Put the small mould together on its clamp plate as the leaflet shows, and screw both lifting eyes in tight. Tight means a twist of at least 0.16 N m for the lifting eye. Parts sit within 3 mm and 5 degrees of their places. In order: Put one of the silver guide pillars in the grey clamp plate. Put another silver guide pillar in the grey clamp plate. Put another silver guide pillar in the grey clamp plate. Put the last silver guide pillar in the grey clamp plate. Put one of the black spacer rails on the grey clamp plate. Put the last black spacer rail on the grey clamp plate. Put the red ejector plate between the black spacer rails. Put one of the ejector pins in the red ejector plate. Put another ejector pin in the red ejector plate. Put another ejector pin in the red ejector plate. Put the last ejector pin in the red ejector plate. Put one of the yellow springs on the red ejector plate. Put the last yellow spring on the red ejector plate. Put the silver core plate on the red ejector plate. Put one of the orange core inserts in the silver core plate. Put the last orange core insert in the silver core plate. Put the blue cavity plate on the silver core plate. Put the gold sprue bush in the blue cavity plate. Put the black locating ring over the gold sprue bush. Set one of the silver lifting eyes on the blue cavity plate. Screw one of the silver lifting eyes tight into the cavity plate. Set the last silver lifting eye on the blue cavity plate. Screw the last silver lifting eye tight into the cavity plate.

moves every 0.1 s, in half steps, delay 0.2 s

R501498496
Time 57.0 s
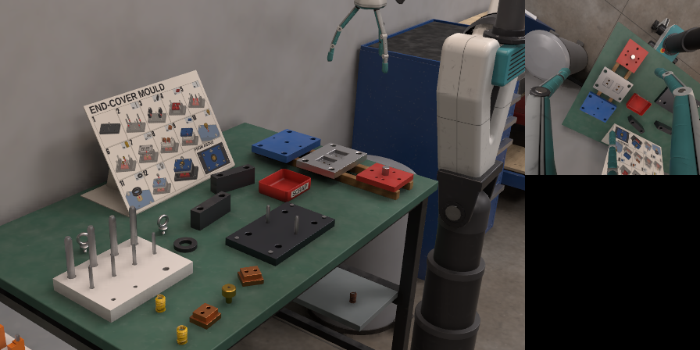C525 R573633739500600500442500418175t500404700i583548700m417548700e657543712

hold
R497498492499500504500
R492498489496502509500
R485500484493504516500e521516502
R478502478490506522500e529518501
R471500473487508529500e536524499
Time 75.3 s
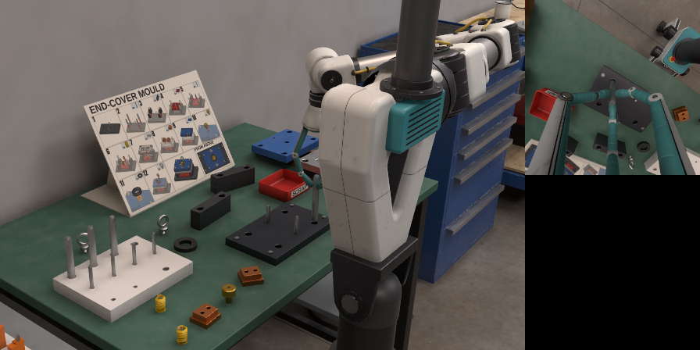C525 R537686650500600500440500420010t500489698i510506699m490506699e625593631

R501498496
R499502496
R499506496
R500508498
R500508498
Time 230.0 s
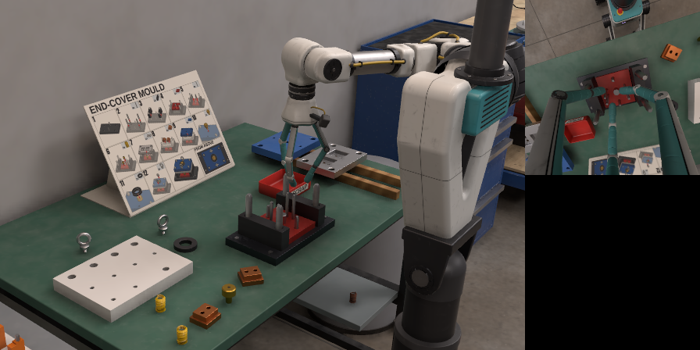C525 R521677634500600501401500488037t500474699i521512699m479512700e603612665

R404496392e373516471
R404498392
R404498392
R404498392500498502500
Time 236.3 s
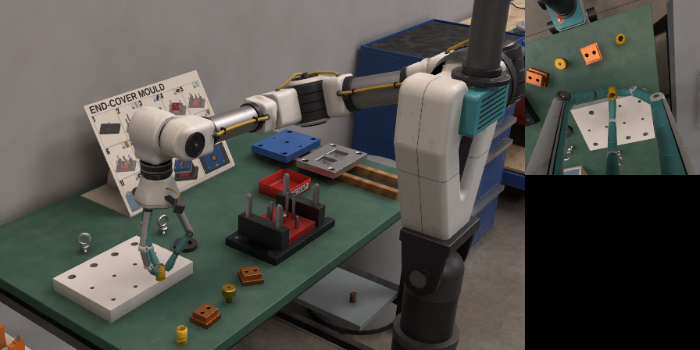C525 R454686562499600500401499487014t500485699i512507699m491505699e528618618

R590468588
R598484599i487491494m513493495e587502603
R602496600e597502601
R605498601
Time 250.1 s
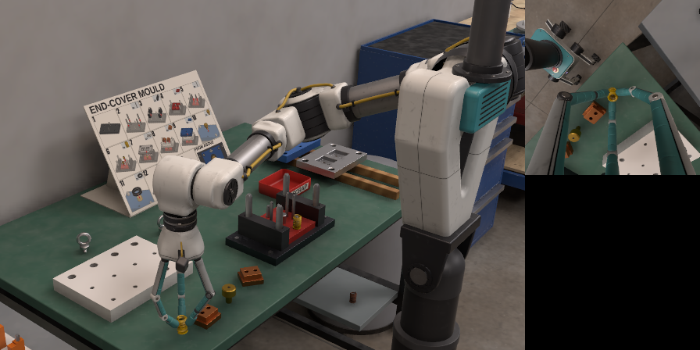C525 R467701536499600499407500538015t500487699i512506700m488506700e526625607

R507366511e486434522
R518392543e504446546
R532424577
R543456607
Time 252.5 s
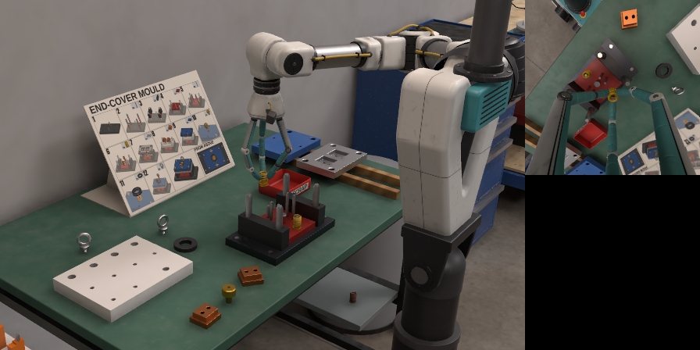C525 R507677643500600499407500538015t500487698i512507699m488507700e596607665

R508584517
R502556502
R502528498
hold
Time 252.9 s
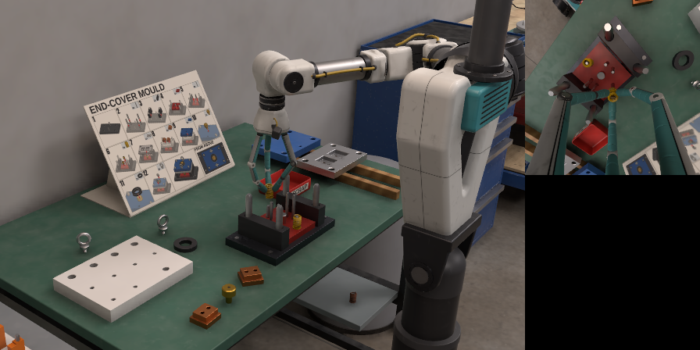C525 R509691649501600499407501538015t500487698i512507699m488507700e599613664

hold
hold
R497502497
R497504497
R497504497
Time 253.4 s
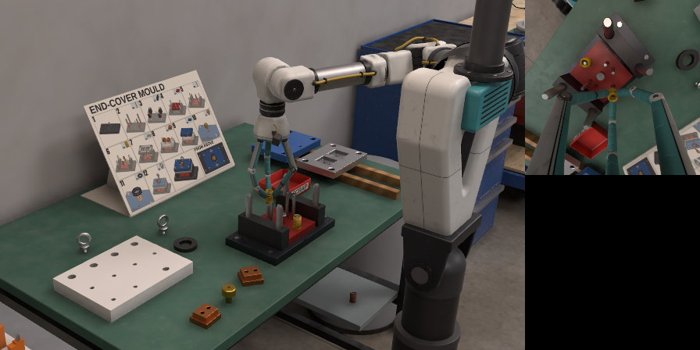C525 R509692649500600500407500538015t500487698i512507699m488507700e599613664

R499502496
Rt500507498m517494494
hold
hold
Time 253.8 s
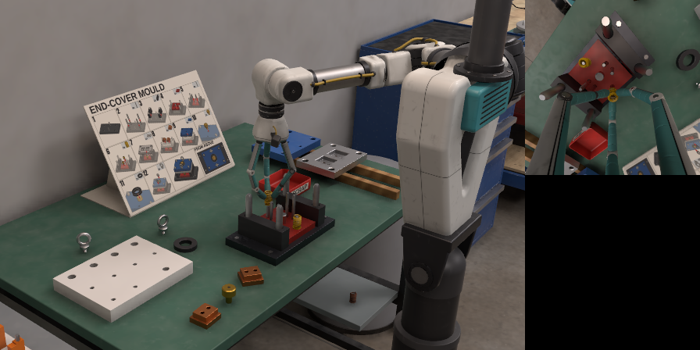C525 R508693649500600500407500538015t500487698i512507699m488507700e598614664

hold
R500502498
R500506498
R502510498
R501510496
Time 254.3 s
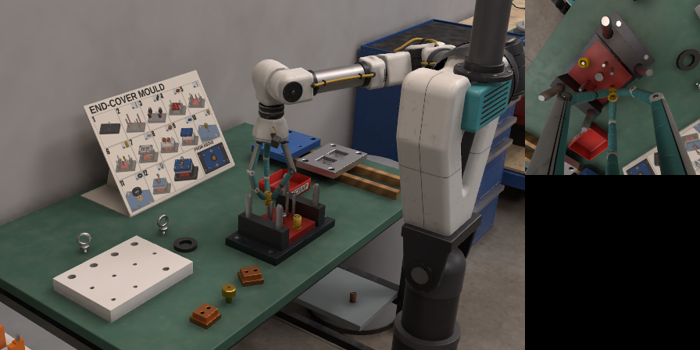C525 R508694649500600500407500538015t500487698i512507699m488507700e598614664

R501510496
R499508496
R500504498
hold
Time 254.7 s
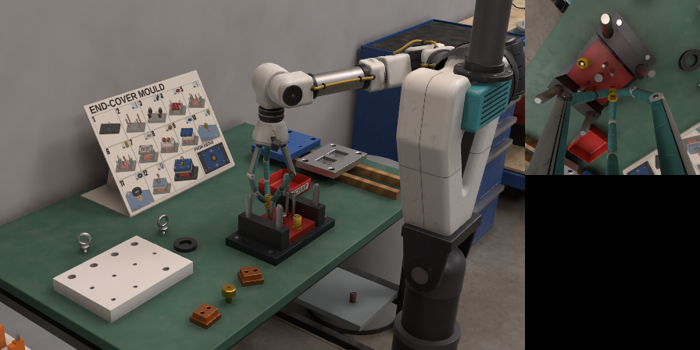C525 R508696648500600500407500538015t500487698i512507699m488507700e598615664

hold
hold
R502508498
R501518496
R501524496e502504500
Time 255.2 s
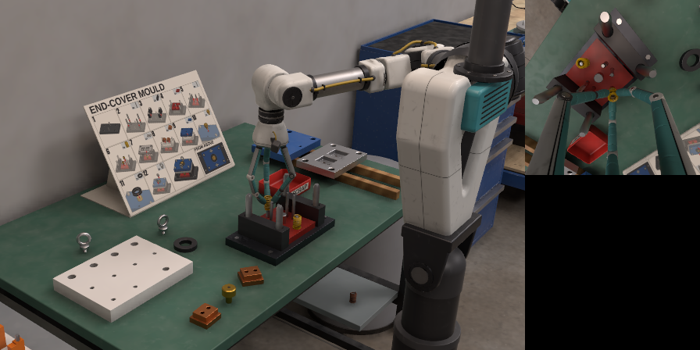C525 R508697649500600500407500538015t500487698i512507699m488507700e598615664

R499524496
R500516498
hold
hold
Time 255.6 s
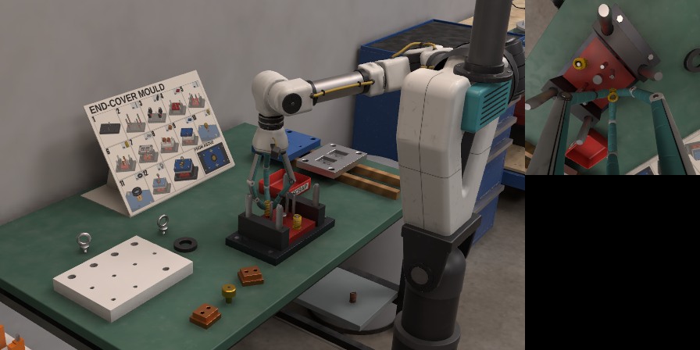C525 R508701649500600500407500538015t500487698i512507699m488507700e598616663

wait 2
R499502496
R499504496
R499506496t500507498i482494494m518494493
R500502498
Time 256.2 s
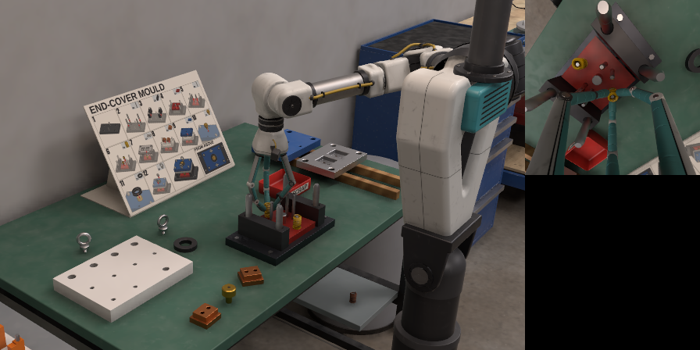C525 R508702649500600500407500538015t500487698i512507699m488507700e598617663

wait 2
Rt500503499i491497497m509497497
Rt500501500i499500500m500500501
Rt500499500i501501500m499501500
Rt500499500i501501500m499501500
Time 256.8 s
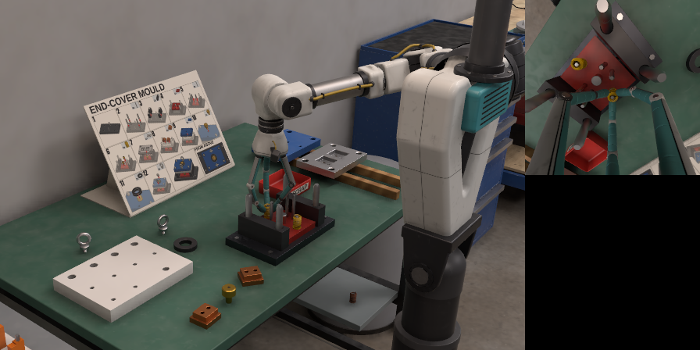C525 R508702649500600500407500538015t500486699i512507699m488507699e598617663

Rt500498500i501501500m499501500
Rt500497500i502501500m498501500
Rt500492500i506504500m494504500
Rt500494501
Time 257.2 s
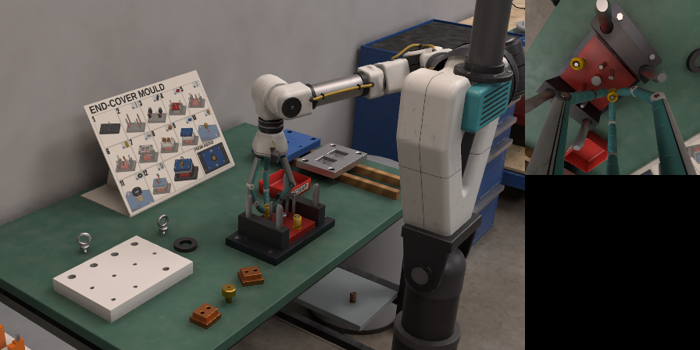C525 R508702649500600500407500538020t500484699i514508700m486508700e598617663

hold
Rt500499500
hold
hold
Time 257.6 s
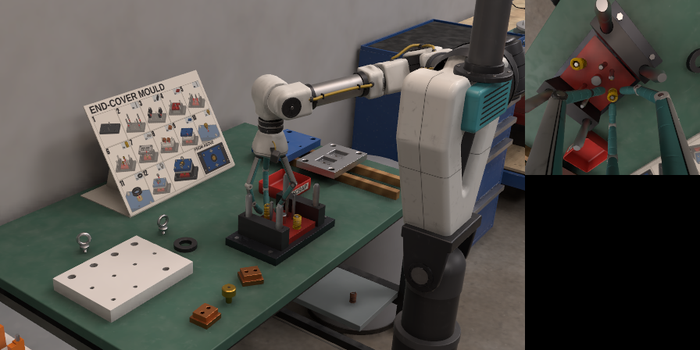C525 R508702649500600500407500538034t500477699i520512700m480512700e598617663

hold
R502474498
R501448496
R499414496
R499394496
R500390498
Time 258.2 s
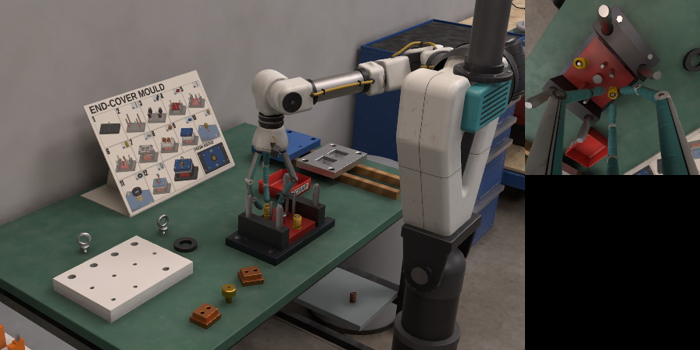C525 R508696648500600500407500538034t500477699i520512700m480512700e598614664

R502404498
R502436498
R501466496
hold
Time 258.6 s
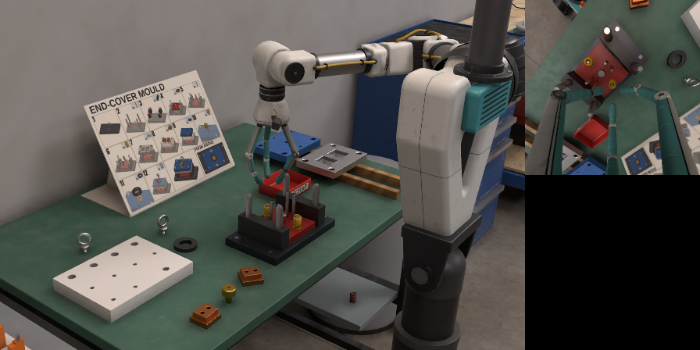C525 R508680649500600500407500538034t500477699i520512700m480512700e598608665

hold
hold
Rt500499501i501500500m499500500
Rt500484503i513507502m486508502
Rt500451502i542524501m458524501
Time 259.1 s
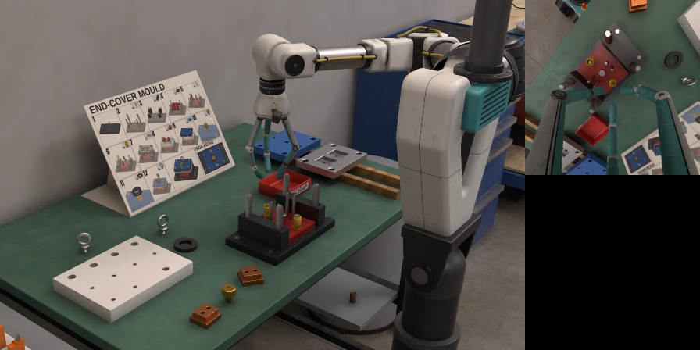C525 R508679649500600500407500538034t500476700i520512700m480512700e598608665

Rt500430495i568539491m432539491
Rt500423480i569540480m432539480
Rt500450481i544526481m456526481
hold
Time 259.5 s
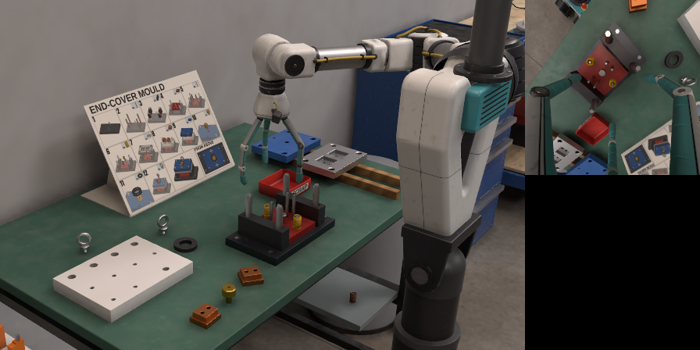C525 R508679649500600500407500538175t500399694i589551693m412551693e598608665

hold
hold
R507480511500504502500t500504501i497498501m503498501
R515464529500506502500t500510505i492495505m508495505e528476506
R531462565502510502500t500513508i489493508m511493508
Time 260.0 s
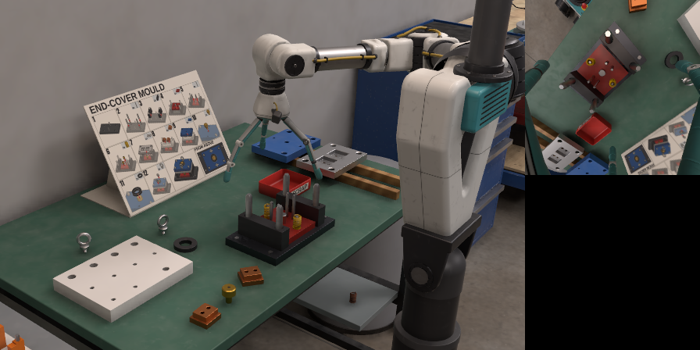C525 R508679649500600500407500538175t500376683i607562682m393562682e599608666

R545474592502510502500t500507505i494496506m506496506
R554488613502510502500t500505502i493496503m506496503
R558494620503510503500t500503502i498499501m502499501
R558496622503510503500t500503501i498499501m503499501
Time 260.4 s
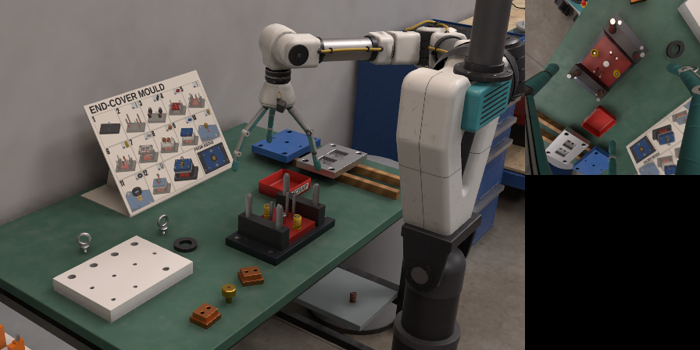C525 R513674660499600501410499543175t500389690i597556690m403556690e607604667

R558496622502510502500t500506503i494497504m507496504
R558498622502508502500t500509503i487493506m512493506e545488498
R558498622502508502500t500509503i488493505m512493505e538488498
R558496622503510503500t500494498i506503498m493504497e531486499
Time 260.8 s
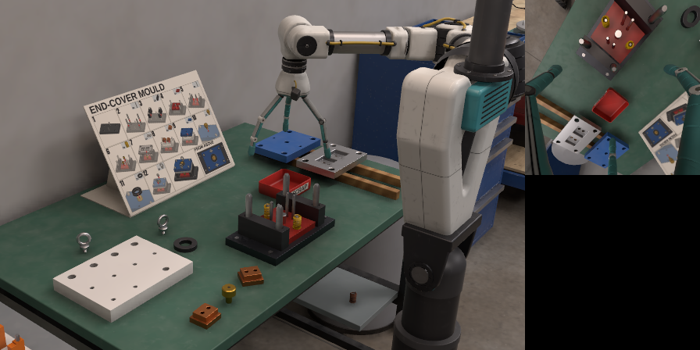C525 R523674681498600501412497548175t500395693i591553693m410552693e616602667

R558496622503510503500t500498502i504502501m496502501
R558496622503510503500t500494499i508504498m492504498
R558498622502510502500t500497498i504502498m497502498
R558498622502510502500t500496497
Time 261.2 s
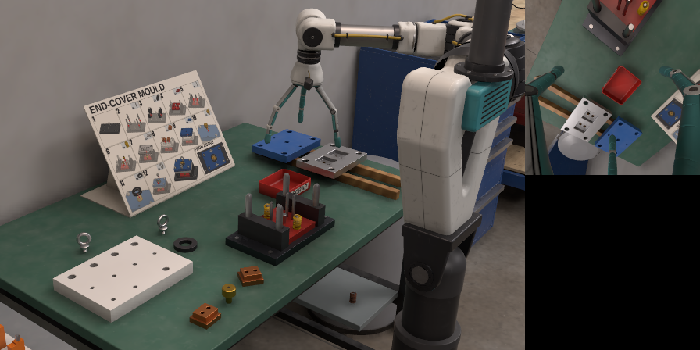C525 R532674702496600502415496552175t500396695i590552695m410552695e621600666

R558498620504510501500
R558498620504508501500
R557506616504508501500
R547534598502508502500e461506501
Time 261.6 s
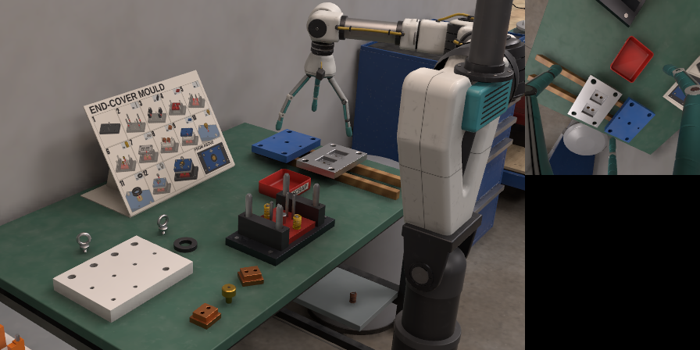C525 R541674723495600503418494557175t500392692i594554692m406554692e619601666

R535566572502508502500e459522499
R521584540e467528497
R510580516
R505554503
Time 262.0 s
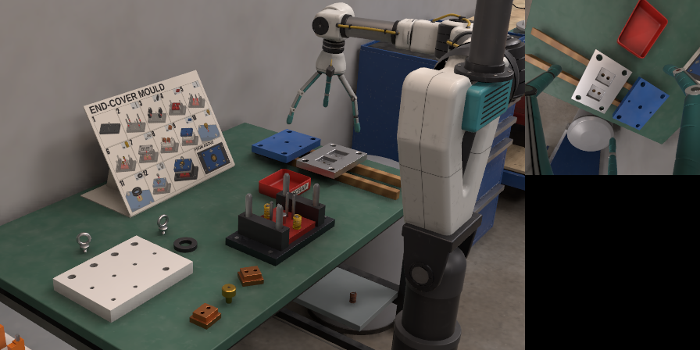C525 R548681739494600503420494560175t500392692i594554692m406554692e613603667

hold
R501506496
hold
hold
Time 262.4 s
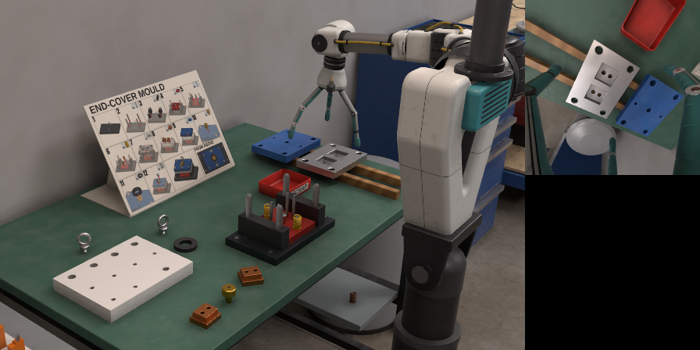C525 R549690741494600504421493561175t500392692i594554692m406554692e612605666

hold
hold
hold
R501496494
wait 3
R508508506
R513522513
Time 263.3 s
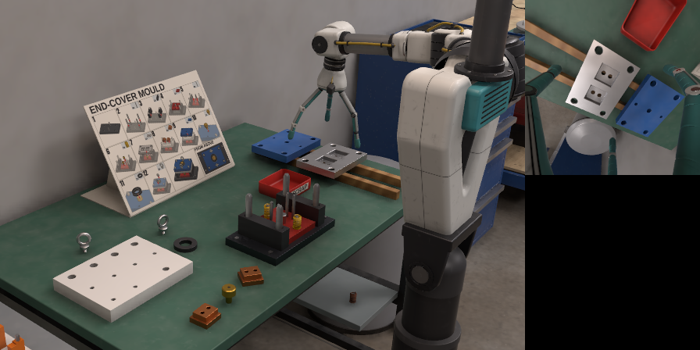C525 R549690740494600504421493561175t500392692i594554692m406554692e613605666

R515538513
R510550508
R504558501
R502560498
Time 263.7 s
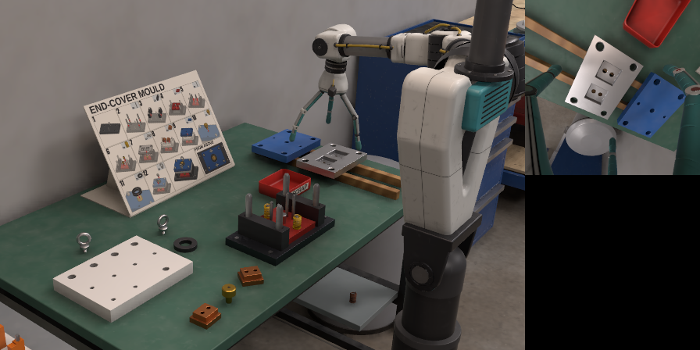C525 R551695743494600504421493561175t500392692i594554692m406554692e610608666

R501556496
R501548496502500502500
R503532495
hold
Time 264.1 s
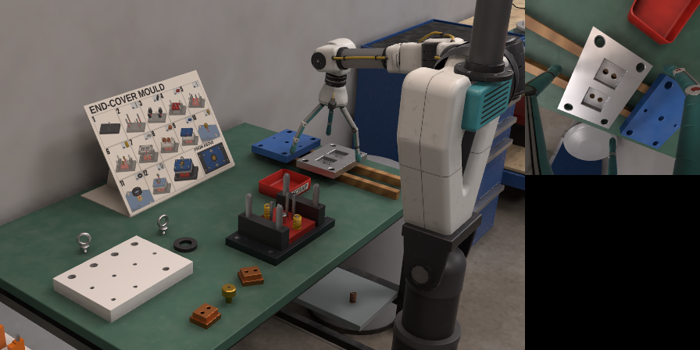C525 R551705743494600504421493561175t500392692i594554692m406554692e607612665

hold
hold
hold
Rt500505503i494497504m503498503
